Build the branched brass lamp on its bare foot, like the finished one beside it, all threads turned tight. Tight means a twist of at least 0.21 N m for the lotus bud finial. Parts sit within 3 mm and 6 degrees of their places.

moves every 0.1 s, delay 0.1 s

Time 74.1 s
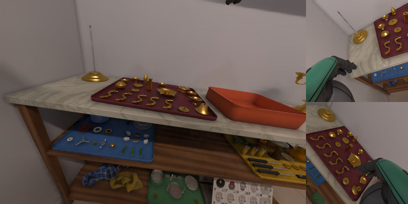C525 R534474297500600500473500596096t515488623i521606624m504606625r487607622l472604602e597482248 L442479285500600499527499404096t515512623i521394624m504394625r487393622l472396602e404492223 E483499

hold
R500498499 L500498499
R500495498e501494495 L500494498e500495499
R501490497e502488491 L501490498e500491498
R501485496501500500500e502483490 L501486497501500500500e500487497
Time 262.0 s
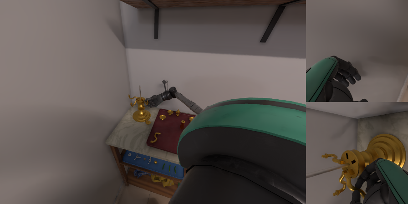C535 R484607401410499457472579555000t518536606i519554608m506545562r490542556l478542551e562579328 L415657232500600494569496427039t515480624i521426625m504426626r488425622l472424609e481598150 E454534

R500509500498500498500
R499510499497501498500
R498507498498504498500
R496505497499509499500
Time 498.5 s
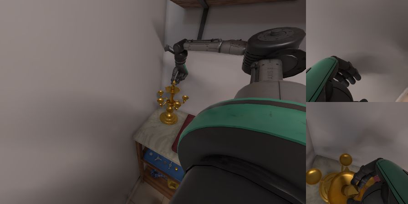C535 R535572409468594487574534558025t515525624i524565626m506564625r490543556l478542551e576514326 L415657232500600494569496427039t515480624i521426625m504426626r488425622l472424609e481598150 E454534

R498499495499553500500e474484508
R497499496500553500500e472486509
R497499496500549500500t502513497m500494498
R497499497500541500500t502515496i498488496m500493497
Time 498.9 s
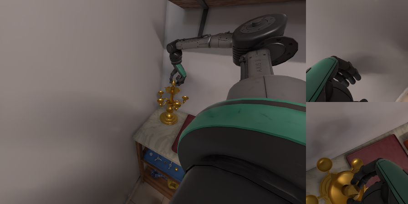C535 R535573408467593513593534490025t516525624i524565626m506564625r490543556l478542551e567508329 L415658232500600494569496427039t515480624i521426625m504426626r488425622l472424609e481599150 E454534

R498499499499525500500
R499499500499510500500t502513497i498489497
R499499500t503515496
hold
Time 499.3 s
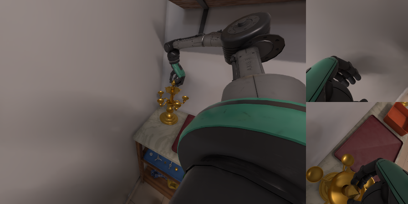C535 R535573408473594522586534461025t515525624i524565626m506564625r490543556l478542551e561508331 L415658232500600494569496427039t515480624i521426625m504426626r488425622l472424609e481598150 E454534

Rt503512497i499491497m500494498
Rt501504499i500496499m500498499
Rt500499500i500501500m500501500
Rt500499500m500501500
Rt500498500i499501500m500501500
Rt500498500i499502500m500502500
Rt500495500i500505499m500506499r500500501l500500501
Rt500493500i500511499m500512499r500499502
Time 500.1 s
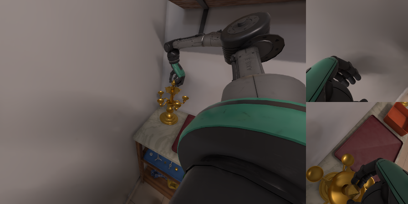C535 R535572408473594522586534461030t515522624i524568626m506567626r490543556l478542551e561508331 L415658232500600494569496427039t515480624i521426625m504426626r488425622l472424609e481599150 E454534

Rt500496501i500508500m500509500r500498506l501498505
Rt500498500i500503500m500504500r500499504l500499503
R500500500500498500500l501498504
R500500500500484500500r500500502l501498503
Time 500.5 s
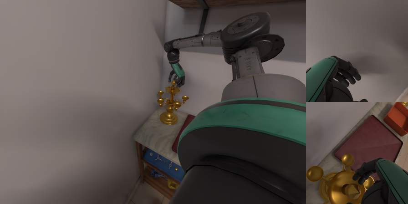C535 R535572408473594522586534461045t515517625i524577626m506577625r490541561l478540555e561508331 L415658232500600494569496427039t515480624i521426625m504426626r488425622l472424609e481599150 E454534

R501499502500467500500l501499503
R501499503500454500500r500500502
R501500503500446500500r500500502e526508490
R501500503500443500500r500500502l500500501
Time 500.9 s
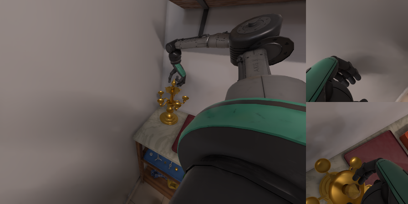C535 R535572408466594509594534500045t515517624i524576625m506577625r490541563l479539558e567509329 L415658232500600494569496427039t515480624i521426625m504426626r488425622l472424609e481599150 E454534

R499500503500442500500
R498500503499442500500r500500501
R498500503500442499500r500499501e514518499
R497500503500443500500
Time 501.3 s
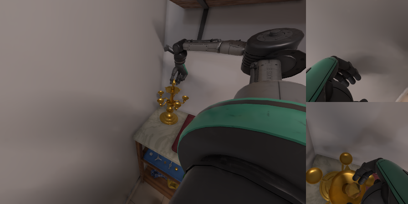C535 R535572408471593480562535570045t515517624i524576625m506577625r490541565l478539559e577515326 L415657232500600494569496427039t515480624i521426625m504426626r488425622l472424609e481598150 E454534

R496500502500443500500
R496500502500442500500
R497500501500442500500
R497500500500442500500
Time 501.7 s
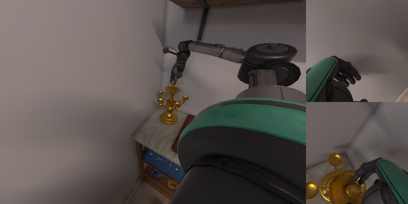C535 R534572409495593465489535593045t515517624i524576625m506577625r490540566l478539559e578522328 L415657232500600494569496427039t515480624i521426625m504426626r488425622l472424609e481598150 E454534

R497500500500442500500
R497500499500442500500
R496500498500442500500
R497500497500442500500
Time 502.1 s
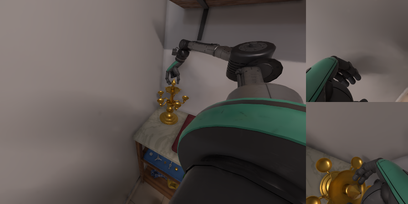C535 R534572409523593473423535553045t515517624i524576625m506577625r490540566l478539559e570521333 L415657232500600494569496427039t515480624i521426625m504426626r488425622l472424609e481598150 E454534

R498500497500442500500
R499500497500442500500
R500500497500442500500
R500499496499442500500
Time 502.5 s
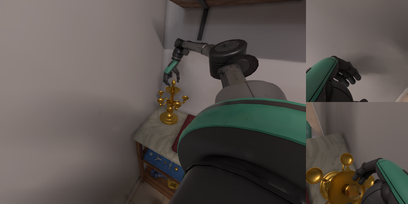C535 R534572409535594500409534477045t515517624i524576625m506577625r490540566l478539559e557521338 L415657232500600494569496427039t515480624i521426625m504426626r488425622l472424609e481598150 E454534

R501499496499443500500
R502500497499447500500
R503500498500455500500
R502499499500472500500
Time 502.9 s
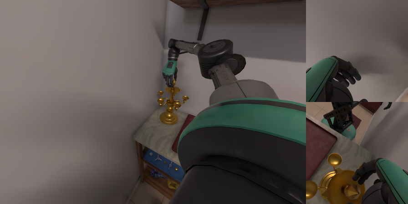C535 R534572408523594526455534417045t515517624i524576625m506577625r490540566l478539559e551522339 L415657232500600494569496427039t515480624i521426625m504426626r488425622l472424609e481598150 E454534

hold
hold
R499500500500500499500
hold
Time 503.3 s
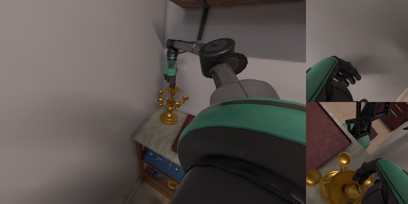C535 R534572409516594531477534409045t515517624i524576625m506577625r490540566l478539559e551521339 L415657232500600494569496427039t515480624i521426625m504426626r488425622l472424609e481598150 E454534

R500500500t500502500i500498500m500498500
Rt500505500i500495500m500495500
Ri500495500
Rt500504500i500495500m500495500
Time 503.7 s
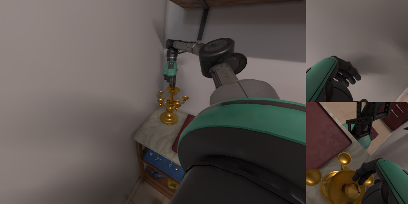C535 R534572409517594531477534409041t515519624i524574625m506575625r490540566l478539559e551521339 L415657232500600494569496427039t515480624i521426625m504426626r488425622l472424609e481598150 E454534

Rt500504500i500495500m500495500
Ri500495500m500495500
Rt500504500i500495500m500495500
Rt500504500i500500499m500495500
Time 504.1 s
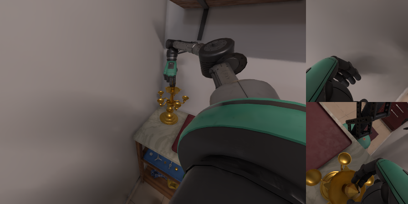C535 R534572409517594531477534409031t515523624i524569626m506569625r490540566l478539559e551521339 L415657232500600494569496427039t515480624i521426625m504426626r488425622l472424609e481598150 E454534

Rt500504500m500495500
Rt501504499i499495499m500498499
Rt501509498i499491499m500496498r500500497l501501498
Rt501511497m500495497
